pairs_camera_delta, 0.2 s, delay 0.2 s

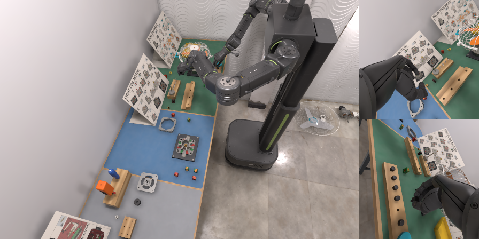R 284 -410 1498, -4 42 91, -90 39 -22, 8, tips 13 28 104, 19 50 105, 4 48 105, -8 34 47, -18 35 43. L 34 -269 1178, 15 45 88, 89 33 -32, 12, tips 14 -22 90, 15 -56 92, 5 -37 62, -8 -34 55, -18 -34 49. Base. Camera 1127, -9 -57 -82

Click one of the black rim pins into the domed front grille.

R: position x=-42 y=+29 z=-102 rotation rx=-0.2 ry=+0.0 rz=-1.0 grip=-8 thumb thumb_x=+0 thumb_y=+10 thumb_z=-2 index index_x=-1 index_y=-6 index_z=-2 middle middle_x=+1 middle_y=-3 middle_z=-1 ring ring_x=-1 ring_y=+2 ring_z=-1 little little_x=+0 little_y=+1 little_z=+0 | L: position x=+0 y=+0 z=+0 grip=-1 thumb thumb_x=+0 thumb_y=+0 thumb_z=+0 index index_x=+0 index_y=+0 index_z=+0 middle middle_x=+0 middle_y=+0 middle_z=+0 ring ring_x=+0 ring_y=+0 ring_z=+0 little little_x=+0 little_y=+0 little_z=+0 | base forward=+0 left=+0 turn_left=+0.0
